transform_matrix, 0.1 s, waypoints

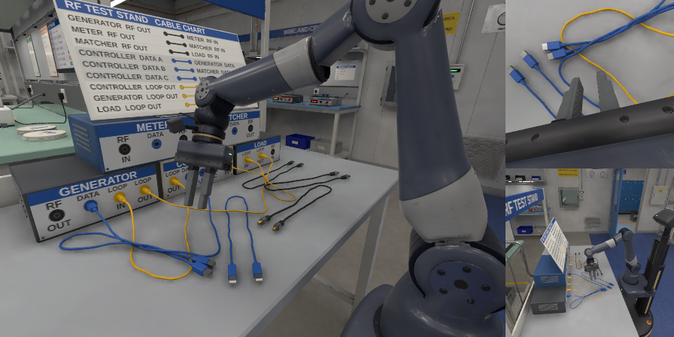R 473 164 88, -16 40 -90, 93 36 0, 22. Base. Camera 87 426 319, 63 -71 -33, -74 -67 2
matrix: -0.327 0.932 -0.156 0.473 0.843 0.362 0.398 0.164 0.427 -0.001 -0.904 0.088; gripper: 0.022
base: 0.000 0.000 0.000

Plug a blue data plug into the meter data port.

matrix: -0.737 0.575 -0.356 0.425 0.520 0.818 0.246 0.188 0.433 -0.004 -0.902 0.088
